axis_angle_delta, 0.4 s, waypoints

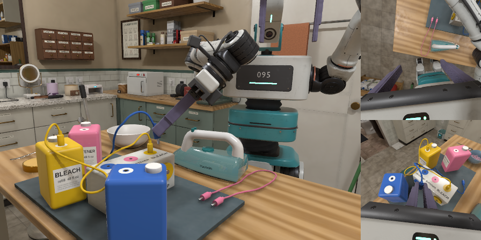R 668 -188 1075, 28 -64 -71, -95 -29 -11, 14. L 366 72 1297, 0 0 -100, 0 -100 0, 128. Base. Camera 1211 70 1224, -91 -35 -21, -36 93 1

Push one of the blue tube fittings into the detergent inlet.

right position: 2.4 -8.3 -3.6; rotation: -0.88 0.08 0.47 15.8; gripper: 0.0
left position: 0.0 0.0 0.0
base: 0.0 0.0 0.0
